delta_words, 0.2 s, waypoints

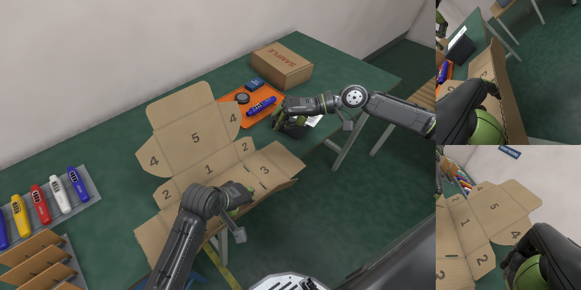R 166 569 538, -49 87 4, -87 -49 8, 0, tips 21 44 80, 17 47 124, 6 44 74, -10 40 66, -22 38 59. L 34 672 308, -3 100 3, -75 0 -66, 96, tips 14 12 123, 24 -106 124, 6 -106 126, -10 -40 66, -22 -39 59. Base. Camera 1445, -2 77 64, 100 3 0

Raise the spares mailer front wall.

R right 0t501500500i500500500m500500500r500500500l500500501 L right 6 down 2 near 8 tipaway 0t502500500i500499500m500500500r500500500l500500500 B500500500
